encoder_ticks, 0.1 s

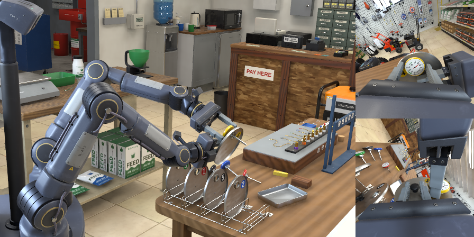R joints -29 35 -19 101 146 35 -53, 645 -5 244, 83 54 -10, 26 -23 94, 25. L joints -6 34 15 77 38 24 82, 660 -14 301, 60 -72 -35, -79 -47 -40, 60. Torso joints 422. Camera 157 -1431 793, 22 93 -29, 98 -22 3
1718,2445,1828,3194,3708,2450,1445,25,1985,2434,2219,2921,2476,2326,2984,60,422

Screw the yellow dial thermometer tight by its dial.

1717,2445,1827,3196,3710,2453,1443,1,1981,2433,2214,2917,2466,2330,2976,67,422
